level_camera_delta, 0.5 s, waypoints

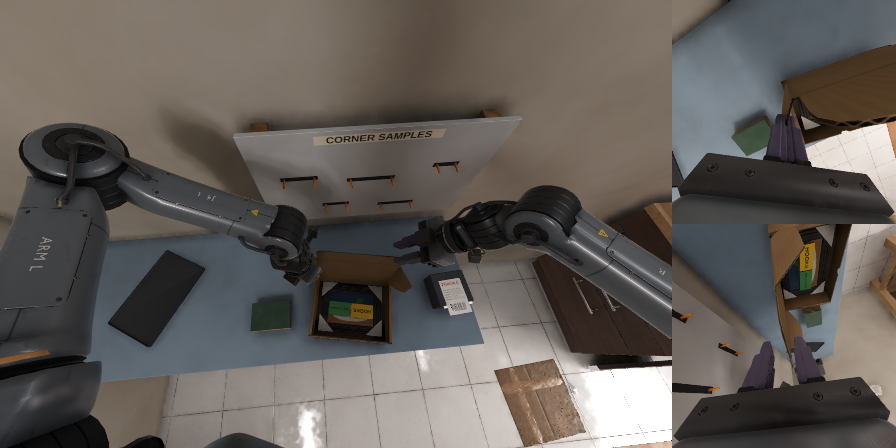R 158 556 203, -57 82 5, -8 0 -100, 30. L -83 680 184, 5 100 7, 82 0 -57, 2. Base. Head 15 63. Camera 913, 0 89 45, 100 0 0

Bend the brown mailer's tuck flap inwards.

R485524500501500500500 L500500500500500500498 B500500500 E501500
